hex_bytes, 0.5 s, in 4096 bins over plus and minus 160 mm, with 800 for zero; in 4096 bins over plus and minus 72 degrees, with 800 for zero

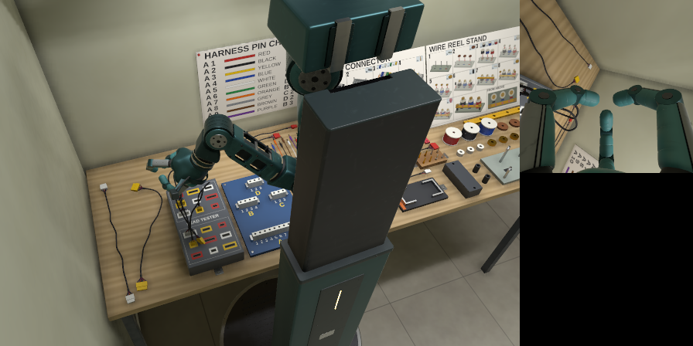R -250 881 788, -80 50 32, -25 -77 59, 22, tips 0 -19 136, 16 9 137, -17 10 136. Base. Camera 1924, 1 75 67, 100 -2 0

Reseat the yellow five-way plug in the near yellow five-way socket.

8175E169687A5E3A89DA4800800800800800800800800800800800800
